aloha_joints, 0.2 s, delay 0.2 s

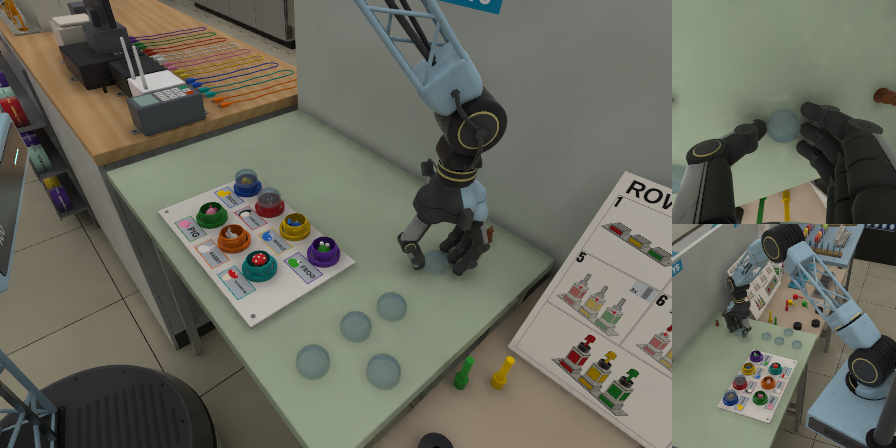R joints 8 52 -9 89 11 39 -8, 792 -188 26, 3 -1 -100, 97 -25 3, 44, tips 0 -35 176, 30 30 178, 0 32 179, -30 30 178. Torso joints 531. Base. Camera 381 -567 548, 35 67 -65, 90 -44 2
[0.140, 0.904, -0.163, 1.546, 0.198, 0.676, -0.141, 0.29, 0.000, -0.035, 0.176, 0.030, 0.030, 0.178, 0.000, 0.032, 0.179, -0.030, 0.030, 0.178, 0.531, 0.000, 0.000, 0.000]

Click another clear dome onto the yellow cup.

[0.141, 0.908, -0.162, 1.546, 0.199, 0.673, -0.141, 0.18, 0.000, -0.029, 0.175, 0.030, 0.029, 0.178, 0.000, 0.027, 0.177, -0.030, 0.028, 0.178, 0.531, 0.000, 0.000, 0.000]
